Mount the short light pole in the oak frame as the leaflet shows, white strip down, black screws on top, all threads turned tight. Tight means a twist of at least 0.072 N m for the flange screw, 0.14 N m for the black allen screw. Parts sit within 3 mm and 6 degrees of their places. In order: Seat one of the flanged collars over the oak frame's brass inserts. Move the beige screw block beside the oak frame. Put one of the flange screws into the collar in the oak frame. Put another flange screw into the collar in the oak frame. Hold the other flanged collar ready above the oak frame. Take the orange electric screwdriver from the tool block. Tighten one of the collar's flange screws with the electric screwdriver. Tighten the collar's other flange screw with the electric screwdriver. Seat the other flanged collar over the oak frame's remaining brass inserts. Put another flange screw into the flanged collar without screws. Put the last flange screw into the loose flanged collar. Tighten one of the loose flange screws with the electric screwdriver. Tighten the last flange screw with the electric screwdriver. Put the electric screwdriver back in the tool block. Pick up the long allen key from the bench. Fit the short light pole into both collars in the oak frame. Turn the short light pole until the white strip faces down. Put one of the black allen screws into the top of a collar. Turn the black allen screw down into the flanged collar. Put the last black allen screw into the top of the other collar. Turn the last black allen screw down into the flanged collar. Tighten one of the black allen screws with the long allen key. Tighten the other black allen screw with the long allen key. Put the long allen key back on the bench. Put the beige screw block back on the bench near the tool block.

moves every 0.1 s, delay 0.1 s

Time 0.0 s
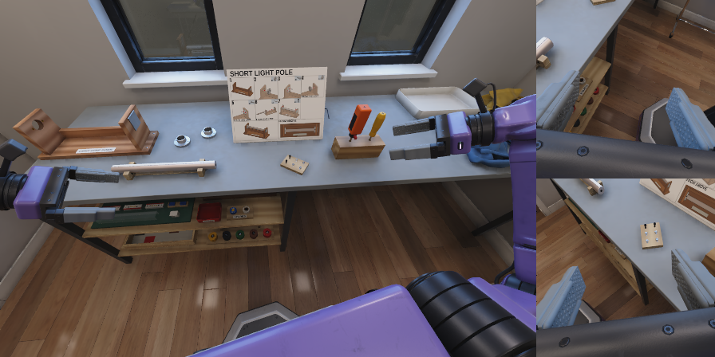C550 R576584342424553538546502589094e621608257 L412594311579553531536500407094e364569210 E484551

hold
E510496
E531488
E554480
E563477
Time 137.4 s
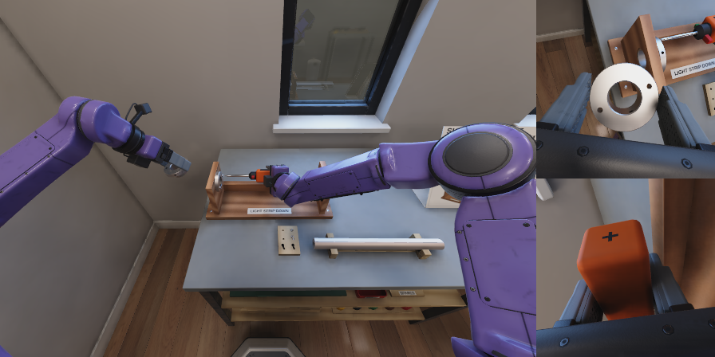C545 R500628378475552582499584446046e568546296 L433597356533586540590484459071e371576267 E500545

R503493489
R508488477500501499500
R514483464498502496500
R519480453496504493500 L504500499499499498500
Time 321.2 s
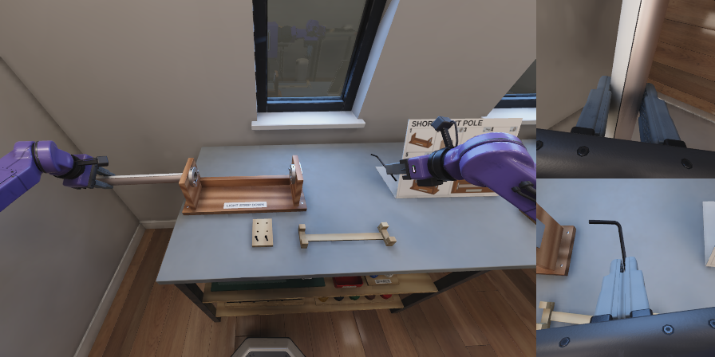C545 R585596349483571568597500524003e631577239 L360627368501588548504548412033e368575259 E500545

L504500500
hold
hold
R501500500499501504500
R500500500497502508500 L503500500
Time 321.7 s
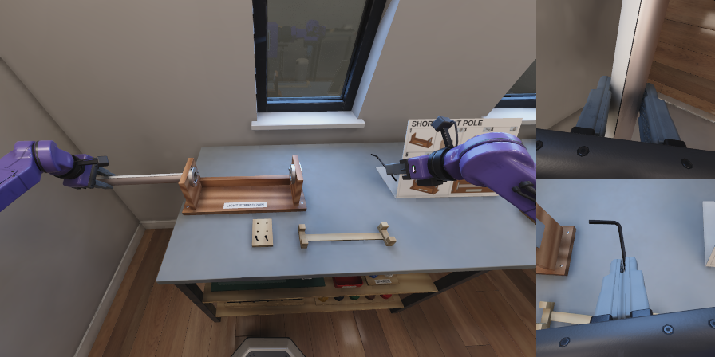C545 R585596349483571568597500524003e631577239 L360627368501588547504547412033e368575259 E500545

R498500501494504517500 L501499501500502501500
R496499501491506526500 L500498501501502501500
R495498502488508533500 L499497502502503501500
R494497501487509536500 L500497502502502500500
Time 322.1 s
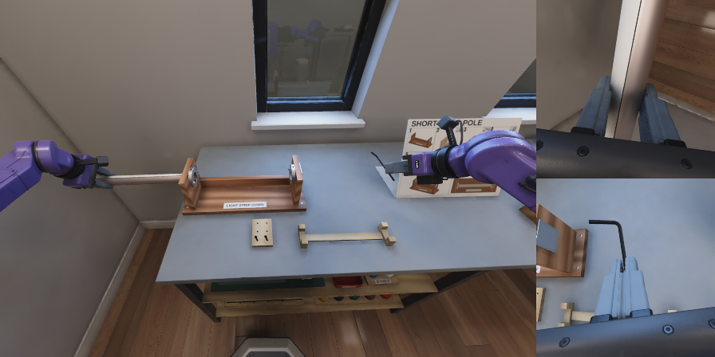C545 R583596349472571565596520519003e631577239 L359627369501588547503547412033e368575259 E500545

R493496502486510538500 L500497502502502499500
R492495502486510539500 L500498501
R493494503486510539500
R494493503486509539500
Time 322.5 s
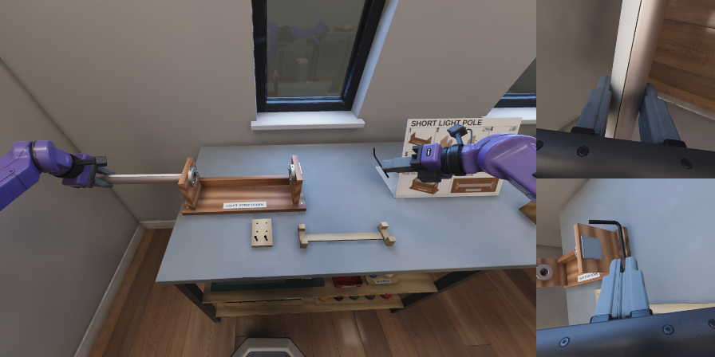C545 R580595350447562558576565500003e631577239 L359626370502587549501549413033e367575259 E500545

R495493503486509539500
R495493503486510538500
R496493503487510537500 L501499500
R497493503488509535500
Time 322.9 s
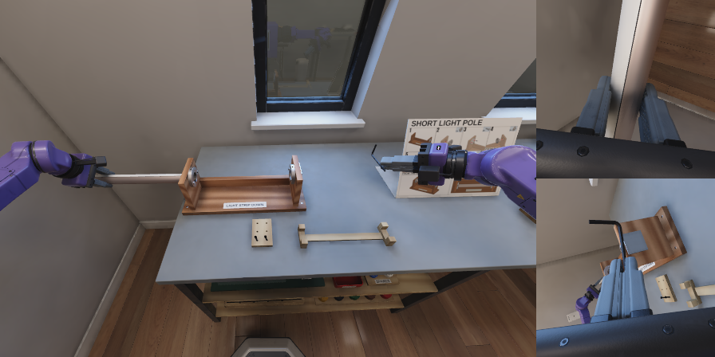C545 R578592352428539557533592478003e631579238 L359626370502587550501550413033e367575259 E500545

R499494503490507529500
R499495502493505521500
R499497501496503512500
hold
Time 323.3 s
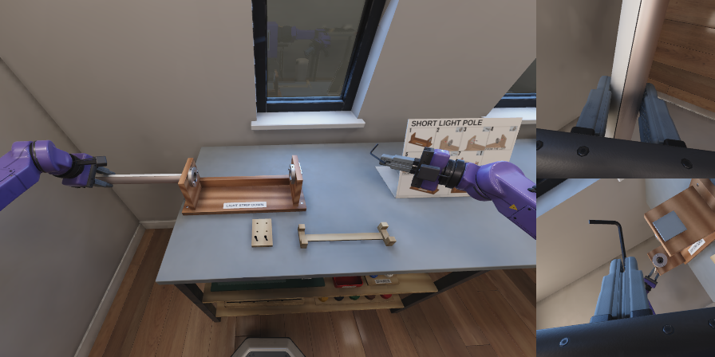C545 R577590353422518561494593465003e631581236 L359626370502587550501549413033e367575259 E500545

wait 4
L500498499
hold
L500498498501499499500
hold
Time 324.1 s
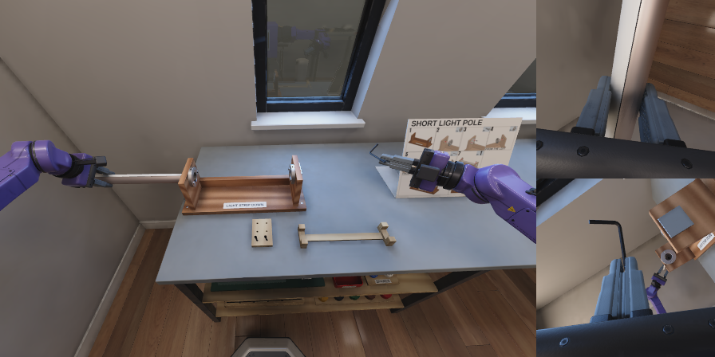C545 R577590353422515561489592463003e631581236 L359626370502587550501550413033e367575259 E500545

hold
L500499499500500499500
hold
hold
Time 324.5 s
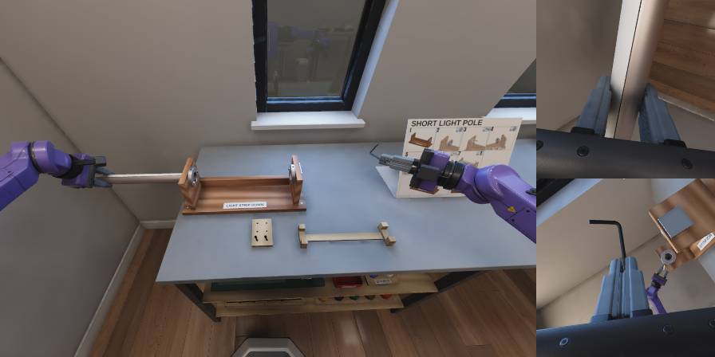C545 R577590353422515561489592463003e631581236 L359626369502587550502550413033e367575258 E500545

L500499500500500499500
hold
hold
L501499499
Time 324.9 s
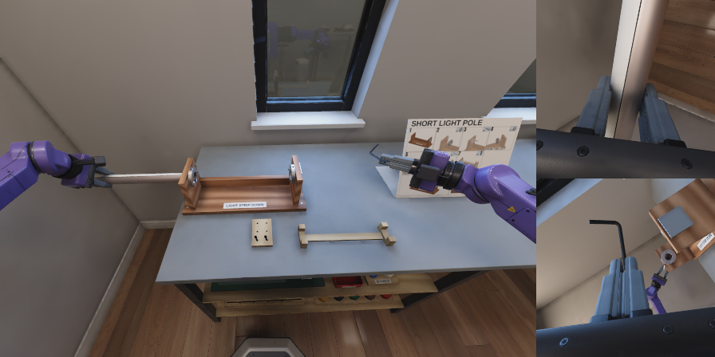C545 R577590353422515561489592463003e631581236 L359626369502587550502550413033e367575258 E500545

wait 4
L501498500
hold
L503498500
L504499500
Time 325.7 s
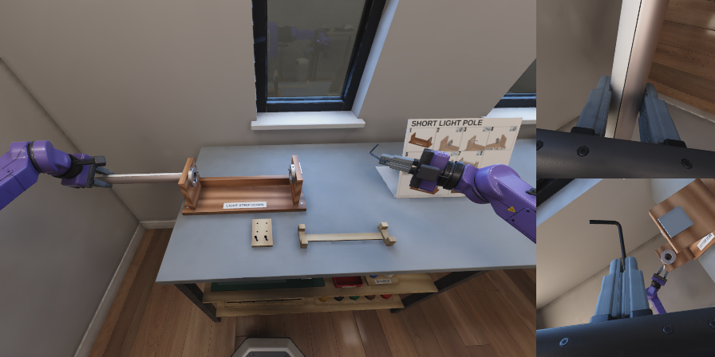C545 R577590353422515561489592463003e631581236 L359626369502587550502550413033e367575258 E500545

L505499500
L505499500
L505499500
L504499500
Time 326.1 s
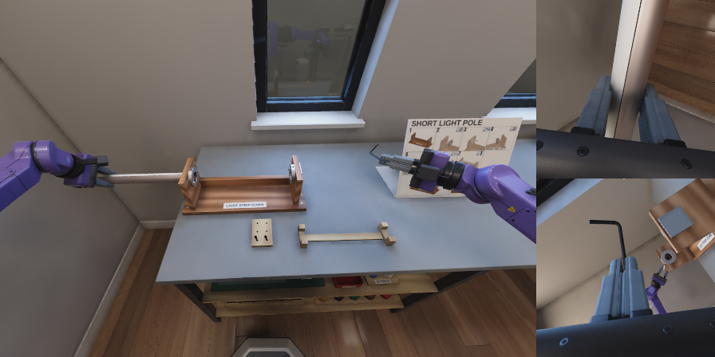C545 R577590353422515561489592463003e631581236 L361626369502587550502550413033e367575258 E500545

hold
L502498499
hold
hold
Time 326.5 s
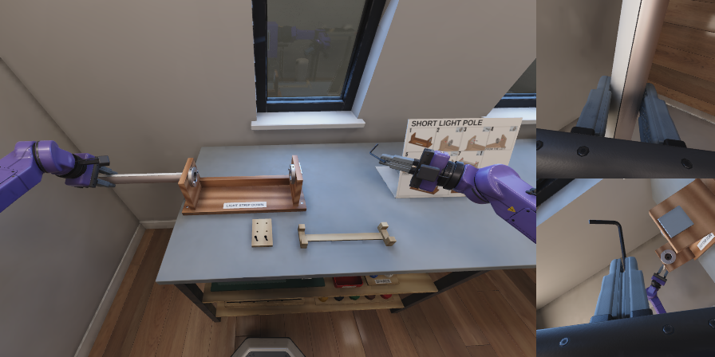C545 R577590353422515561489592463003e631581236 L362626369502587550502550413033e367575258 E500545

L500499500
L503499500
L510499500499500499500
L521499500496500499500
L532499500494500499500
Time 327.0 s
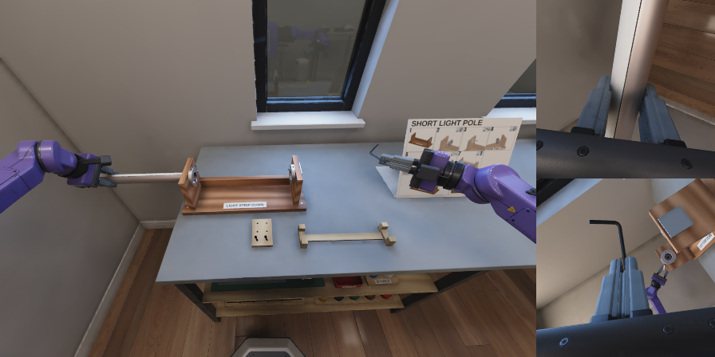C545 R577590353422515561489592463003e631581236 L364626369503587549502549413033e367575258 E500545

L542499501492500499500
L548499501491500499500
L550499501490500499500
L550499501490500499500
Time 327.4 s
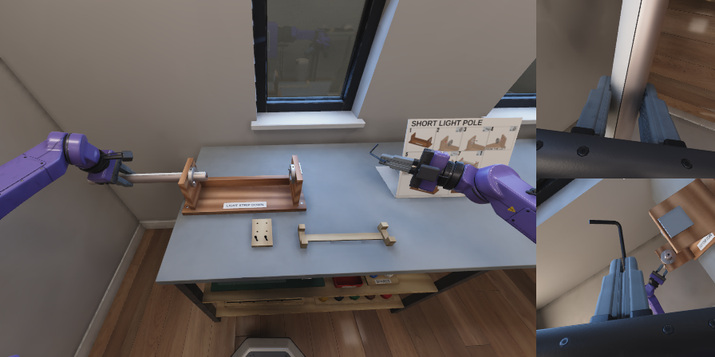C545 R577590353422515561489592463003e631581236 L379626370503592540503539408033e370572263 E500545

L550499501490500499500
L551499501491500499500
L549499501491501499500
L547499501491501499500
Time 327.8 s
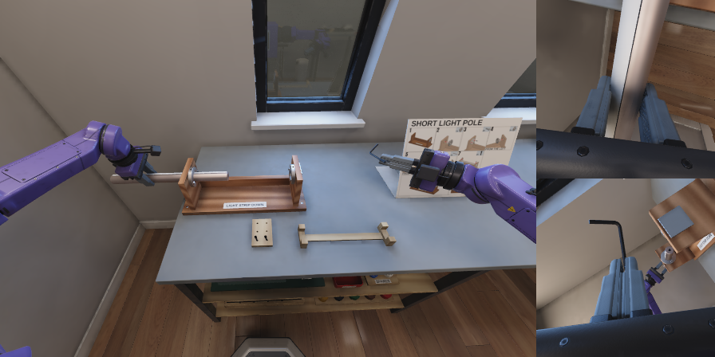C545 R577590353422515561489592463003e631581236 L398626370503596528503528404033e375568272 E500545

L539499501492500499500
L530499501494500499500
L518499500
hold
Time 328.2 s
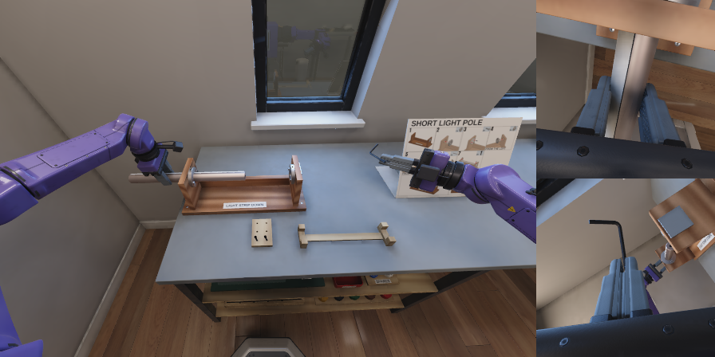C545 R577590353422515561489592463003e631581236 L412626370503598518502518402033e382565281 E500545

hold
L500499500500500499500
hold
hold
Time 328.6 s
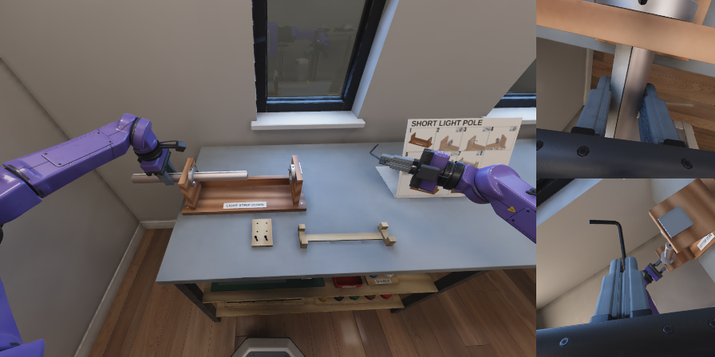C545 R577590353422515561489592463003e631581236 L413626370503598518503517402033e383565282 E500545

L500499500500500500522
hold
hold
hold
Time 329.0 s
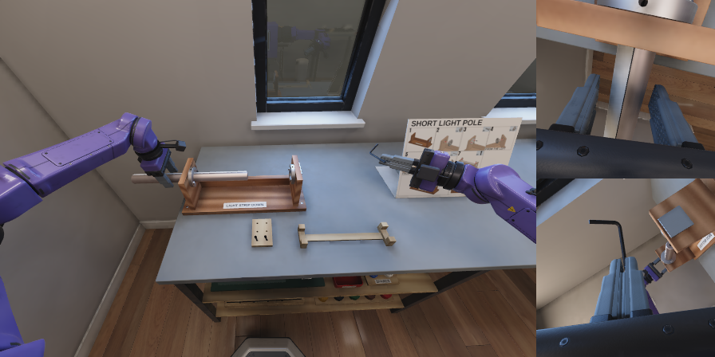C545 R577590353422515561489592463003e631581236 L413625371503598517503517402055e383565282 E500545

hold
R500500500 L500499499
L500496499
L500486497501500501500
L501476494503500503500
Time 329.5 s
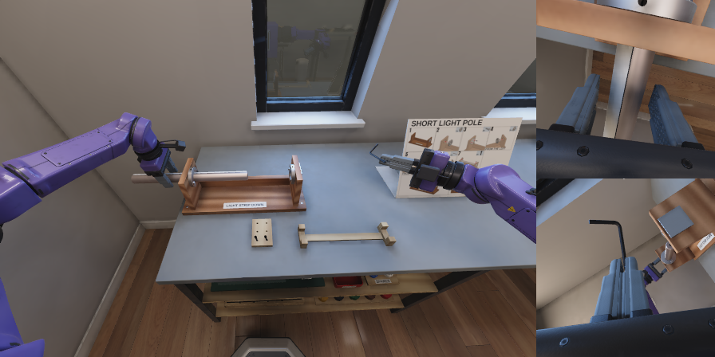C545 R577590353422515561489592463003e631581236 L413625370503598517503517402055e383565282 E500545

L504465487508499503500e487493482
L507461481514499503500
L511464476522499502500
L516472474527500502500
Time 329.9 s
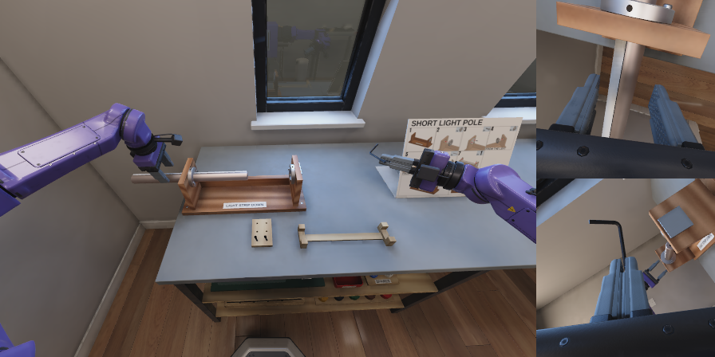C545 R577590353422515561489592463003e631581236 L414614366500596527503527404055e378563275 E500545

L523486476531500502500
L530498479532500502500
L536509482532500501500
L540515484531500501506
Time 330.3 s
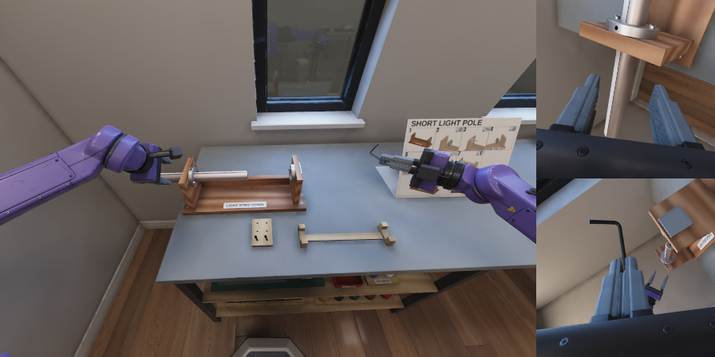C545 R577590353422515561489592463003e631581237 L422607358497579561502562421055e369568260 E500545

L541519490532501501500
L542521496532501501500
L541522505530501501500e516510540
L540520511528501500500e525514550
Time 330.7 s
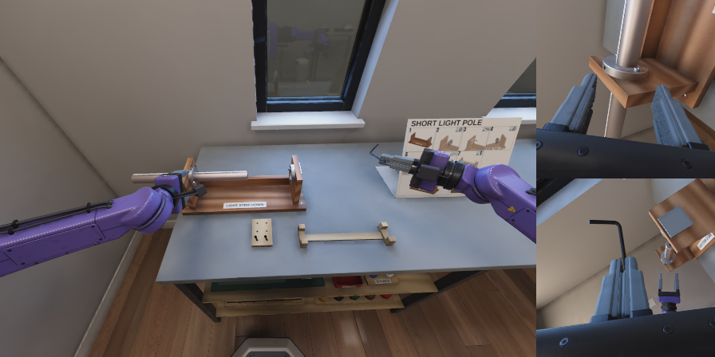C545 R577590353422515561489592463003e631581237 L436614353496548588501588452061e368573261 E500545

L532516512522501500500
L522511509516501500500
L511504505
hold
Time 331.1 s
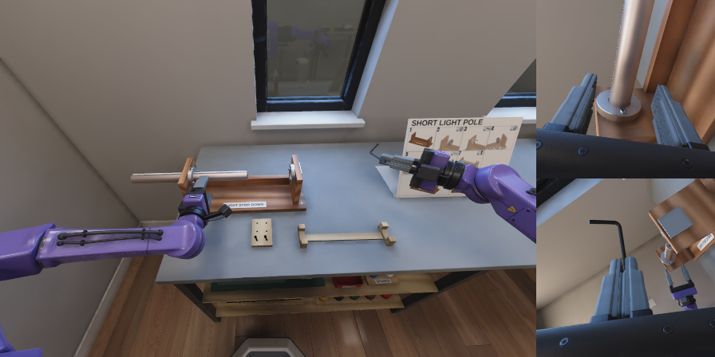C545 R577590353422515561489592463003e631581236 L449620356497520598500598480061e377577277 E500545

L500500500501500500500
hold
hold
hold
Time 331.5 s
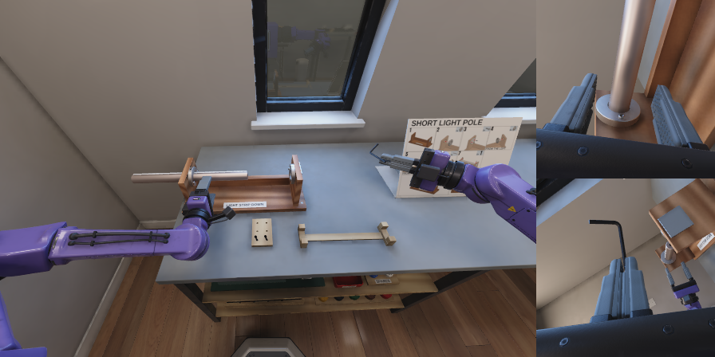C545 R577589353422515561489592463003e631581236 L450621357497517598500599483061e378578279 E500545

L499501506500500500486
L499502513
L499504524
L499506531
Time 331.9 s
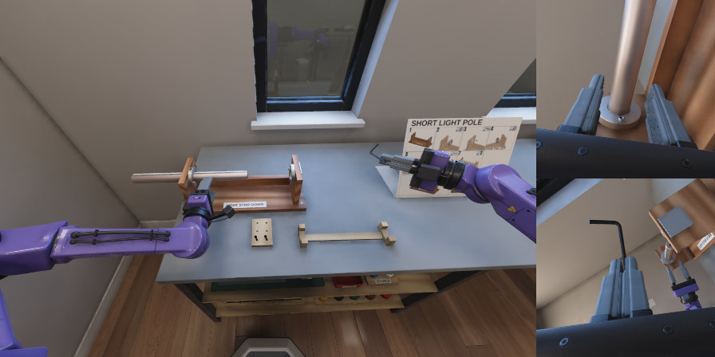C545 R577589353422515561489592463003e631581237 L450621359497517599501599483047e379578280 E500545

L499506532
L498505528
L499503520
L499502512
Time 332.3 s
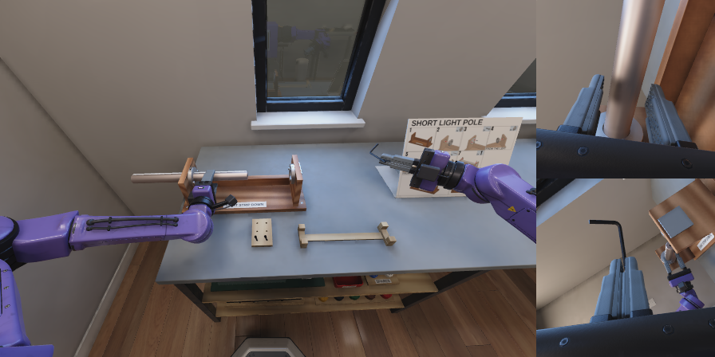C545 R577589353422515561489592463003e631581236 L449623370497517598500599483047e382578283 E500545

hold
hold
hold
L500500500500500500460
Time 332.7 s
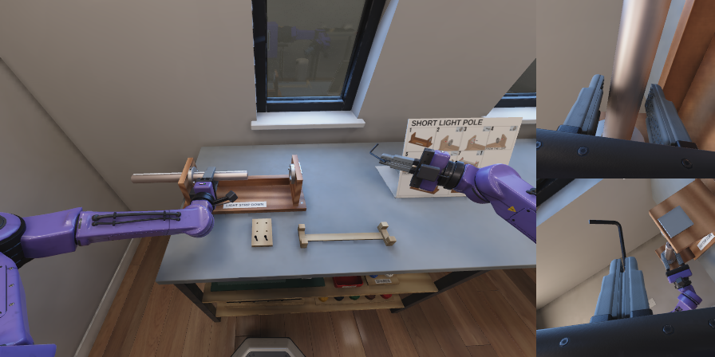C545 R577589353422515561489592463003e631581236 L449624374497517598501599483047e384578285 E500545

L500500500500500500460
L500500500500500500460
L500500500500500500490
L500500500500500500490
L500500500500500500490
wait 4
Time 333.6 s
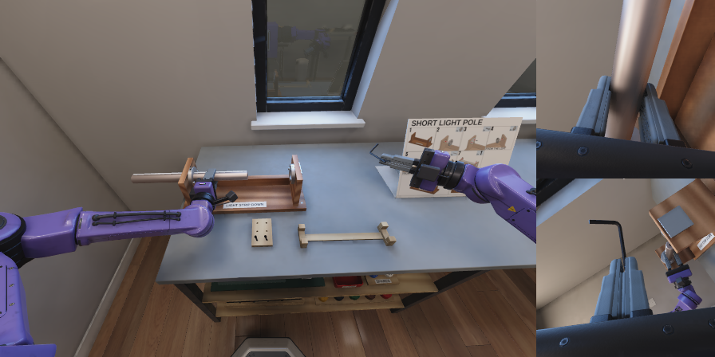C545 R577589353422515561489592463003e631581236 L449624374497517598500599483033e384578285 E500545

L505500500495500500500
L511500500489500500500
L520501501481500499500
L527502501474500499500e517484514
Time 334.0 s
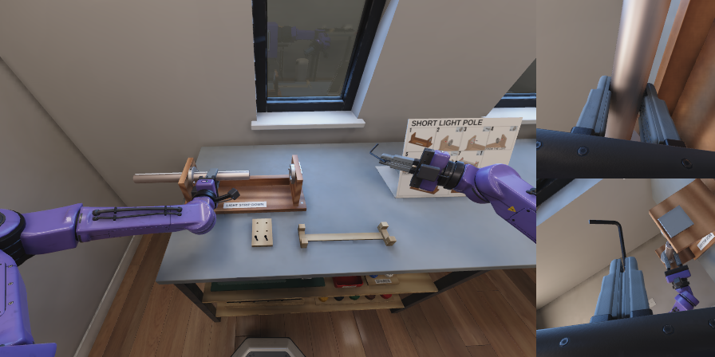C545 R577589353422515561489592463003e631581236 L452624374497526596501597474033e385577285 E500545

L533502500468500499500e523482518
L536502499465500499500
L538501499464500499500
L538501498464501499500
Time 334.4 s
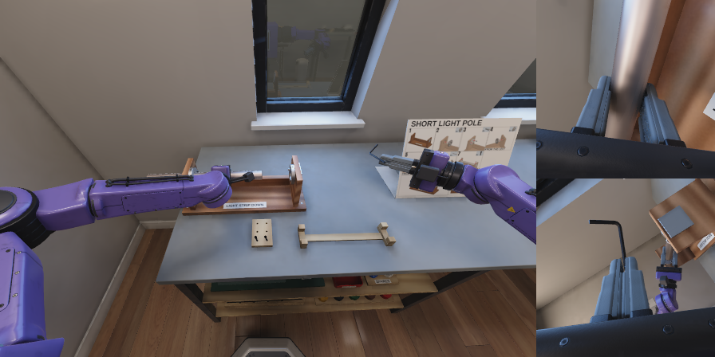C545 R577590353422515561489592463003e631581236 L464626374497563578502578437033e392571291 E500545

L538500498465501498500
L537500497466501499500
L534499498471501499500
L530499498477501499500
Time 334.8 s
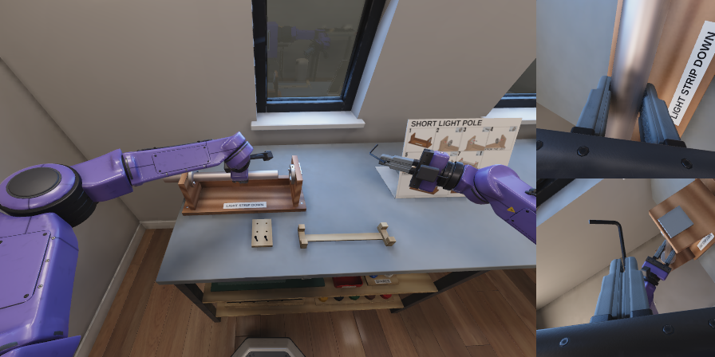C545 R577590353422515561489592463003e631581236 L478626373499591542503542409033e409566300 E500545

L521499499487500500500
L513499499494501501500
L506499499
hold
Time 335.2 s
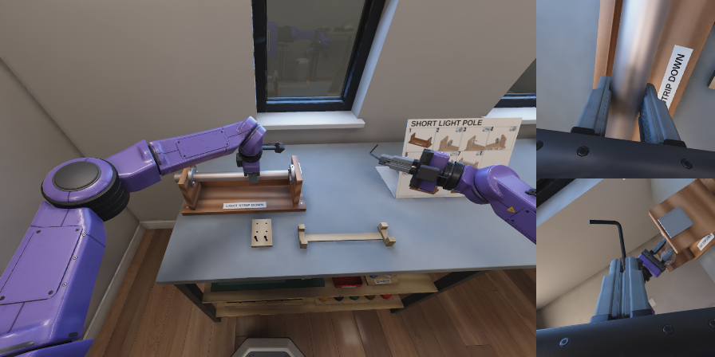C545 R577590353422515561489592463003e631581236 L486626373500597526503526404033e422566304 E500545

hold
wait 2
L501499500
L502499500
L504499500
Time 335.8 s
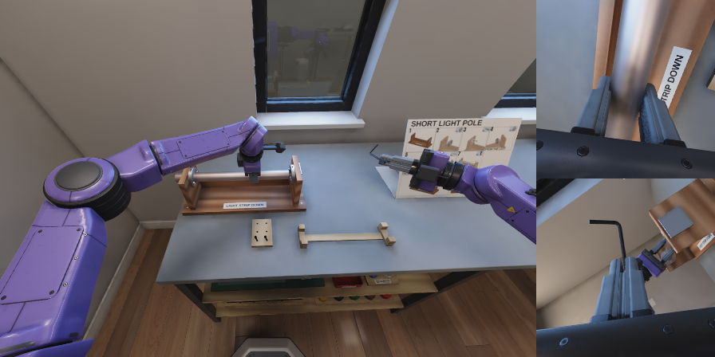C545 R577590353422515561489592463003e631581236 L486626373500596526503526404033e423566304 E500545

L505499500
L506499500
L506498500
L506498500
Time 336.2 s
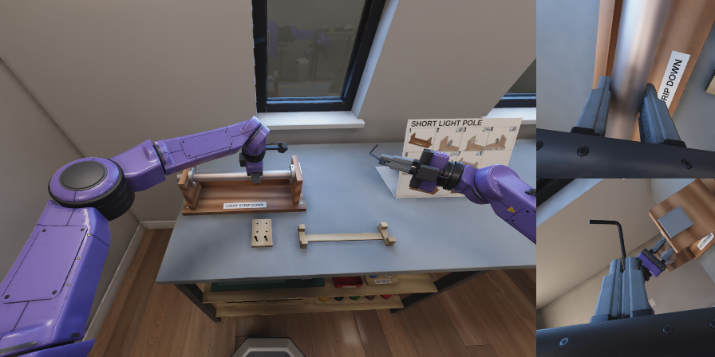C545 R577590353422515561489592463003e631581236 L488626373499596526503526404033e425566304 E500545

L506499500
L506499500
L506499500
L506499500
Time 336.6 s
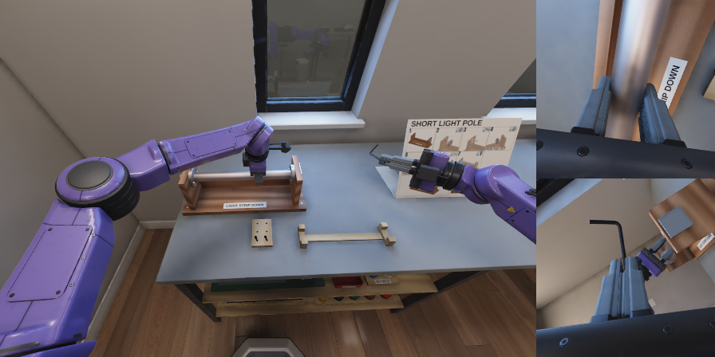C545 R577590353422515561489592463003e631581236 L490626373499596526503526404033e427566304 E500545

L506499500
L506499500
L505499500
L505499500
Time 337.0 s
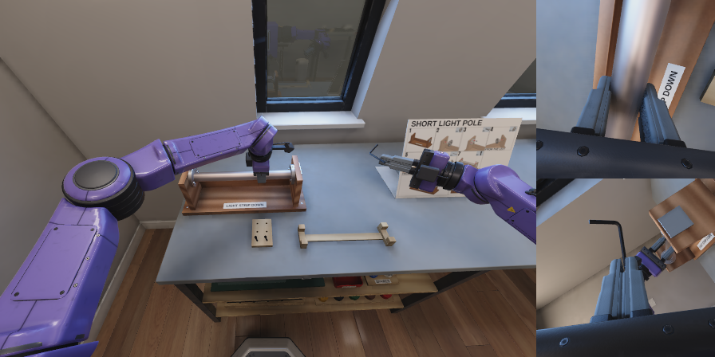C545 R577590353422515561489592463003e631581236 L493626373499596526503526404033e429566305 E500545

L506499500
L506499500
L506499500
L506499500
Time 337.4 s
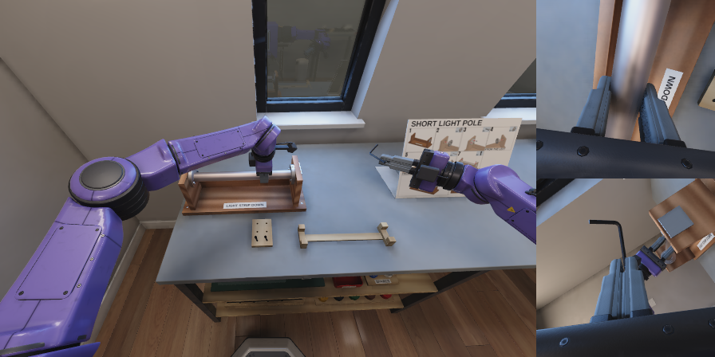C545 R577590353422515561489592463003e631581236 L495626373499597526503526404033e431567305 E500545

L500499500
hold
hold
hold
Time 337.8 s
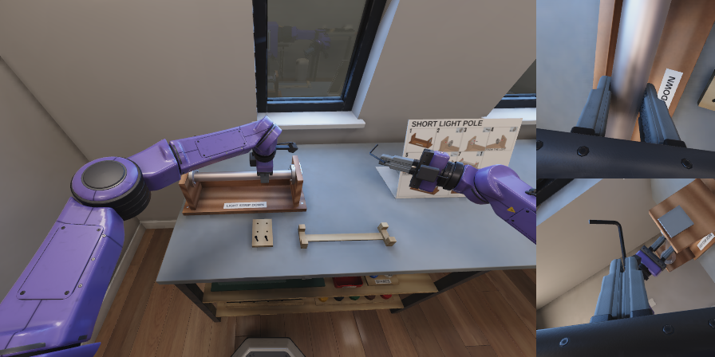C545 R577590353422515561489592463003e631581236 L495626373499597526503526404033e431566305 E500545

hold
hold
L501499500500500500512
hold
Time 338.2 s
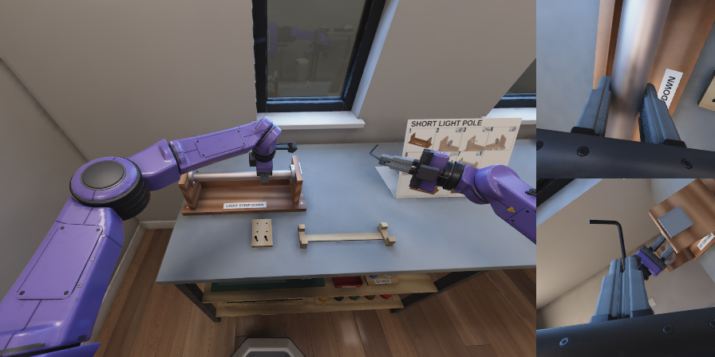C545 R577590353422515561489592463003e631581236 L495626373499596526503526404033e431566305 E500545

hold
hold
hold
L499500500502500500500
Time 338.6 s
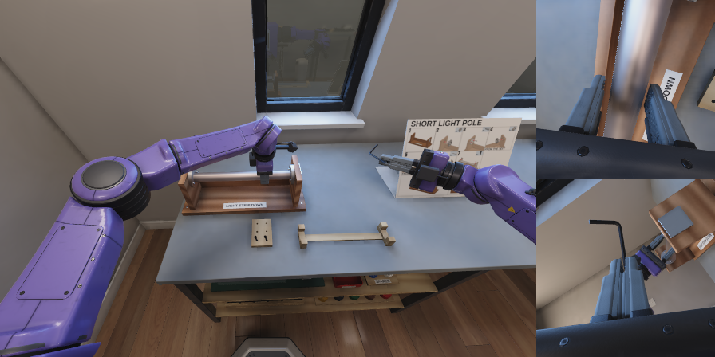C545 R577590353422515561489592463003e631581236 L495626373499596526503526404045e431566305 E500545

L499500500505500500500
L499500501513500501500
L499499502522500502500
L499499502531500502500
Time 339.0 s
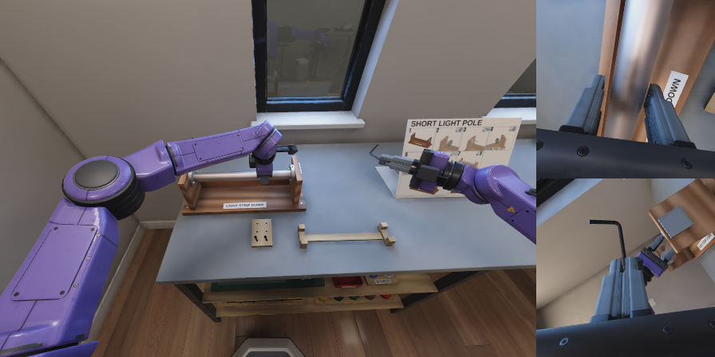C545 R577590353422515561489592463003e631581236 L495626374498593537503537407045e429566305 E500545

L500498502538500501500
L500498502541500501500e489496497
L501497502542501501500
L501497502541501502500
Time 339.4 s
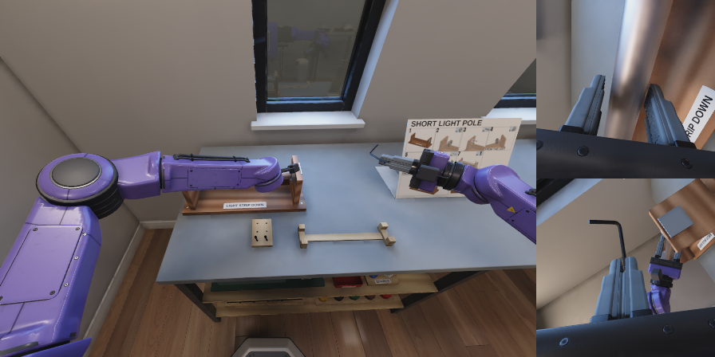C545 R577590353422515561489592463003e631581237 L495625375497565576502576435045e422563303 E500545

L501496502539500502500
L501496501531500501500
L501497500522501500500
L501497500513501500500
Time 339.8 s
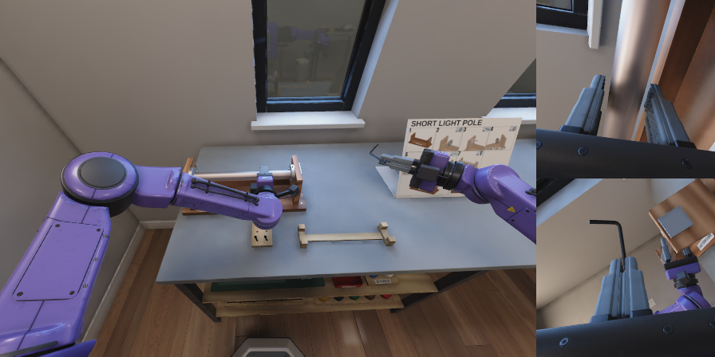C545 R577590353422515561489592463003e631581236 L495624375497525597500597475045e428563304 E500545

L500499500506500500460
L500499500502499500460
L499500500500500500464
L500499500500500500500
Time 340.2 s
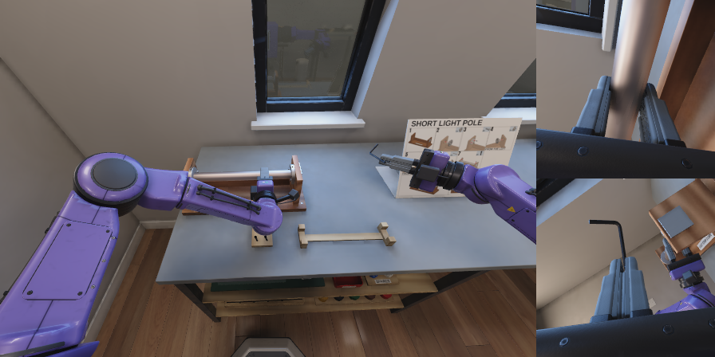C545 R577590353422515561489592463003e631581236 L495624375497517598500599483033e432564304 E500545

hold
L500499500
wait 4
L499499500
hold
hold
hold
L499499500496499500500
L499500500492499500500
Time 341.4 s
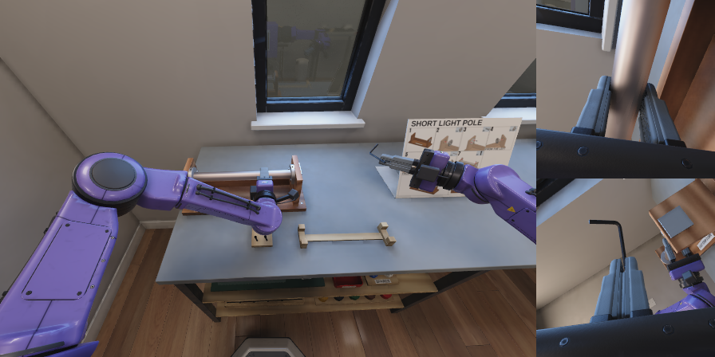C545 R577590353422515561489592463003e631581236 L495624375498517598501598483033e431564304 E500545

L499501500484499500500
L499501500478499500500e482500498
L500501500473499499500
L500502499470499499500
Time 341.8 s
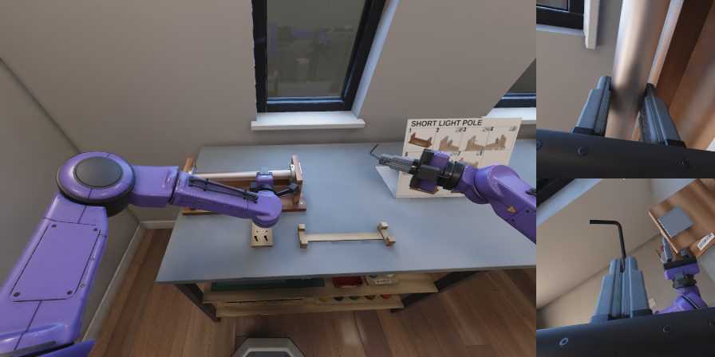C545 R577590353422515561489592463003e631581236 L495625375497535594501594465033e426563304 E500545

L500502499468499499500
L500501499468500499500
L500501499468500499500
L500501499468500499500
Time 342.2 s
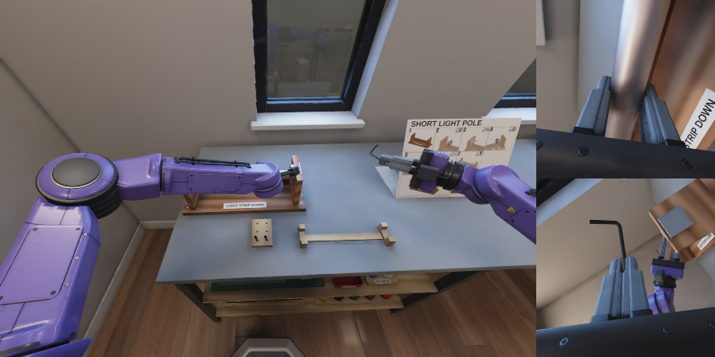C545 R577590353422515561489592463003e631581236 L495626374497569572502572431033e422563303 E500545

L501501499470500498500
L501500499473500498500
L501500499480500499500
L501500499486500499500
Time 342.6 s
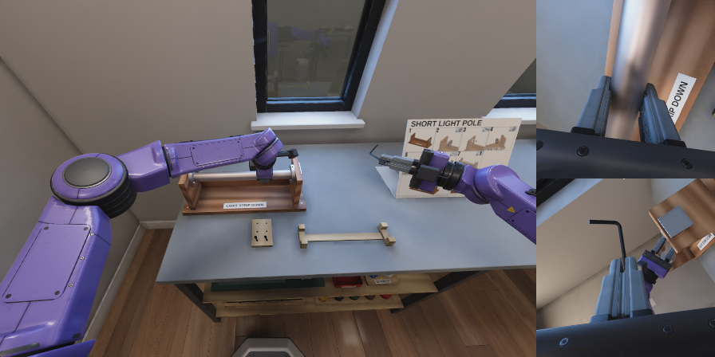C545 R577590353422515561489592463003e631581236 L495626374498592539503539408033e428564304 E500545

hold
hold
L499499500500500500500
hold
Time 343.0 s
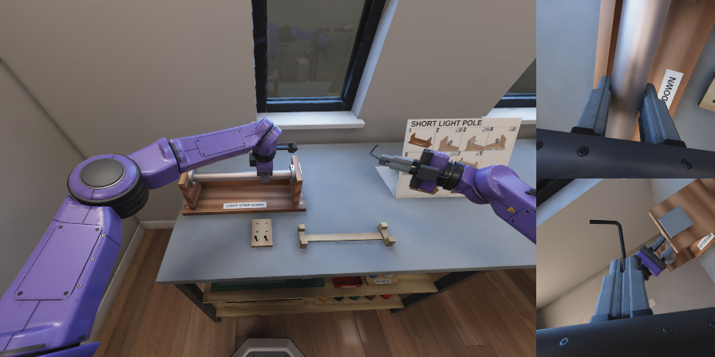C545 R577590353422515561489592463003e631581236 L495626373499596527503527404033e432565305 E500545

hold
hold
L500499501500500500512
hold
hold
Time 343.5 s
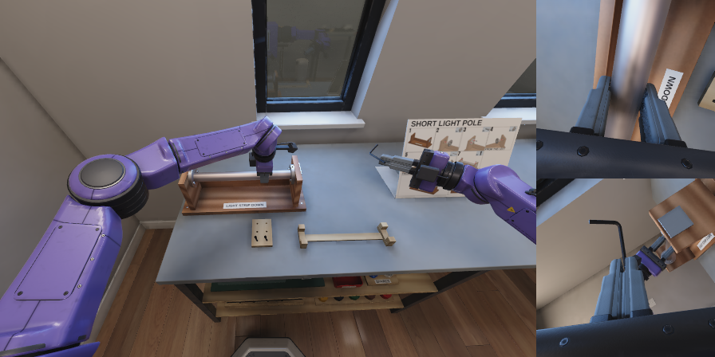C545 R577590353422515561489592463003e631581236 L495626373499596527503527404044e432565305 E500545

L500501499
L500501499502500500500
L500500500504500500500
L499499501510500500500
